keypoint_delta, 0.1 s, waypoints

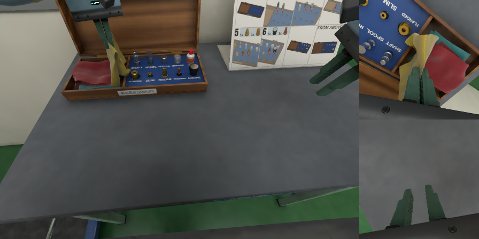R 301 211 251, -10 98 18, -6 -18 98, 22. L -208 217 441, -7 100 7, -89 -3 -46, 2. Base. Head -4 53. Camera 353, 0 80 60, 100 0 0

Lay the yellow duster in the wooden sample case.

R499500498501499503501498503 L483505499522501505515499499 B500500500
